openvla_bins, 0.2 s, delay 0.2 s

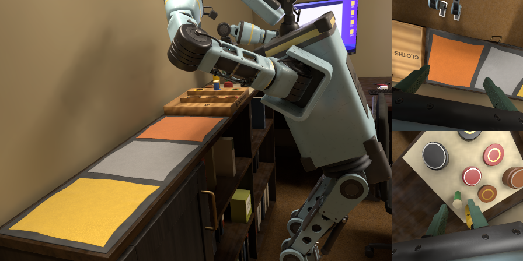R 162 -320 1911, 11 94 33, -72 30 -62, 41. L -14 -249 1234, 10 94 32, -37 34 -87, 110. Base. Camera 429, -10 -94 -33

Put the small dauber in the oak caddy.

129 136 131 128 128 128 95 128 128 128 128 128 128 255 128 128 128
